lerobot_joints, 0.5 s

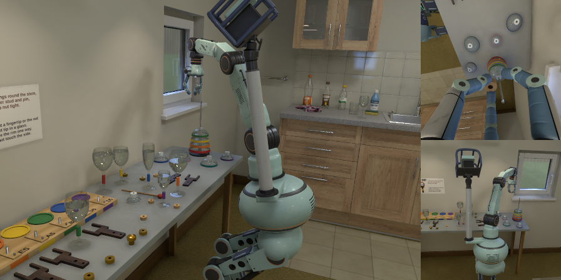R joints 38 16 59 8 97 5, 414 -277 387, 0 3 -100, 75 -66 -2, 28, tips 0 -7 147, 25 14 147, -26 15 147. Torso joints 154. Base. Camera -363 1503 611, 34 -91 -24, -93 -36 4
{"j1.pos": 37.9, "j2.pos": 15.8, "j3.pos": 58.6, "j4.pos": 8.2, "j5.pos": 97.4, "j6.pos": 5.2, "grip.pos": 20, "thumb_x.pos": 0.0, "thumb_y.pos": -6.8, "thumb_z.pos": 146.8, "index_x.pos": 24.8, "index_y.pos": 14.1, "index_z.pos": 146.5, "middle_x.pos": -26.0, "middle_y.pos": 15.4, "middle_z.pos": 147.0, "t1.pos": 154.5, "forward.pos": 0.0, "left.pos": 0.0, "turn_left.pos": 0.0}

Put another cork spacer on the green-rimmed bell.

{"j1.pos": 37.8, "j2.pos": 15.9, "j3.pos": 58.6, "j4.pos": 8.2, "j5.pos": 97.5, "j6.pos": 5.3, "grip.pos": 9, "thumb_x.pos": 0.0, "thumb_y.pos": -2.0, "thumb_z.pos": 144.5, "index_x.pos": 25.0, "index_y.pos": 14.2, "index_z.pos": 147.0, "middle_x.pos": -18.3, "middle_y.pos": 9.2, "middle_z.pos": 144.3, "t1.pos": 154.4, "forward.pos": -1.1, "left.pos": -76.3, "turn_left.pos": 0.0}
